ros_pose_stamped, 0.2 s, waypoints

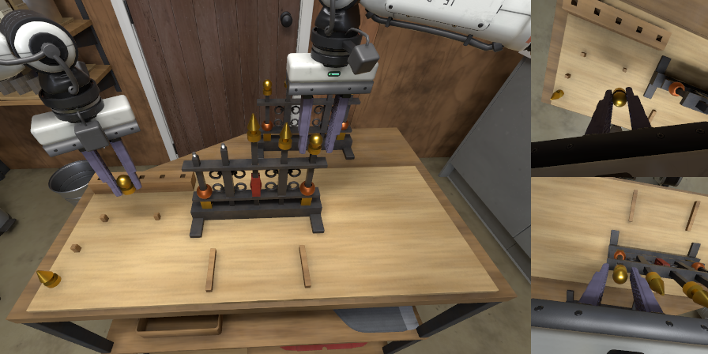R 526 -123 227, 0 0 -100, 1 100 0, 42. L 491 253 171, 0 0 -100, 47 -88 0, 26. Base. Head -3 46. Camera 151 -4 531, 69 -4 -72, -5 -100 0
right_pose: {position: {x: 0.5261, y: -0.1234, z: 0.2269}, orientation: {x: 0.005, y: 1.000, z: 0.000, w: 0.001}}
right_gripper: {position: 0.0417}
left_pose: {position: {x: 0.4910, y: 0.2535, z: 0.1714}, orientation: {x: -0.970, y: -0.244, z: -0.002, w: 0.002}}
left_gripper: {position: 0.0256}
base: {forward: 0.0000, left: 0.0000, turn_left: 0.000}
head: {pan: -0.053, tilt: 0.801}

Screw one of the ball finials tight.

left_pose: {position: {x: 0.5013, y: 0.2199, z: 0.2024}, orientation: {x: -0.928, y: -0.372, z: -0.001, w: 0.002}}
left_gripper: {position: 0.0003}
base: {forward: -0.0002, left: 0.0000, turn_left: 0.000}
head: {pan: -0.050, tilt: 0.801}
